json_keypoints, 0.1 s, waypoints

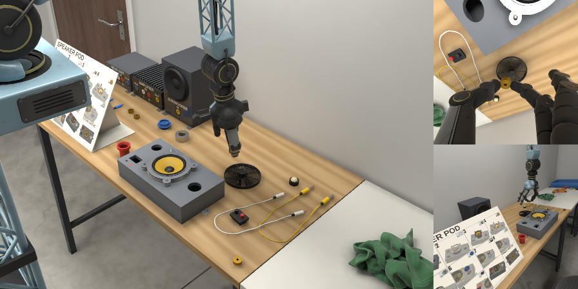R 615 -79 152, 15 -6 -99, 45 89 2, 18, tips 0 -23 175, 30 95 176, 0 19 177, -30 95 176. Base. Camera -166 -977 996, 51 64 -58, 78 -62 0
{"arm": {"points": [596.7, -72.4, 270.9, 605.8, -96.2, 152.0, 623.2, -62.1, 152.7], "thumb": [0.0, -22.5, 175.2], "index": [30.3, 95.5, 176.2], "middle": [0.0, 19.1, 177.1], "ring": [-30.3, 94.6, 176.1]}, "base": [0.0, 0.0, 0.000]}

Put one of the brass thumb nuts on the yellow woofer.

{"arm": {"points": [504.2, -5.0, 259.4, 512.3, -25.4, 140.8, 527.6, -6.3, 141.1], "thumb": [0.0, -11.8, 171.4], "index": [30.3, 95.4, 176.3], "middle": [0.0, 3.2, 171.2], "ring": [-30.3, 95.0, 176.6]}, "base": [-0.3, 0.0, 0.000]}
